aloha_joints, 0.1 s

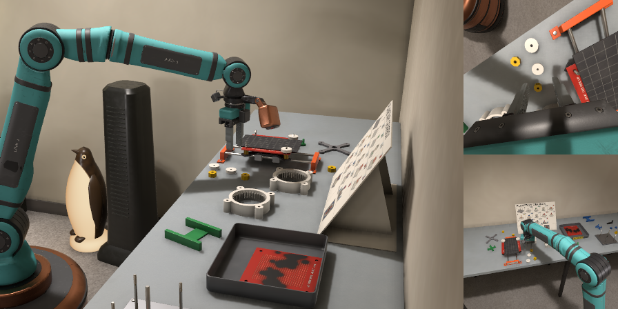R joints 6 13 90 0 76 40, 782 -72 101, 1 0 -100, 72 70 0, 46. Base. Camera 358 -1676 687, 23 91 -35, 97 -24 2
[0.099, 0.225, 1.578, -0.003, 1.328, 0.702, 0.42, 0.000, 0.000, 0.000]

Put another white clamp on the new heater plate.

[0.100, 0.226, 1.662, -0.004, 1.248, 0.700, 0.42, 0.000, 0.000, 0.000]
